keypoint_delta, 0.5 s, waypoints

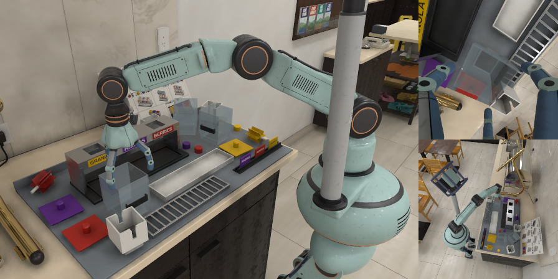R -233 534 782, 0 100 1, 73 1 -69, 128, tips 0 -72 146, 62 36 147, -62 35 147. Base. Camera 698, 1 49 87, 100 -1 0

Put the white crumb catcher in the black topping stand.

R525478541521501479478500520t500513500i485491500m515491500 B500500500
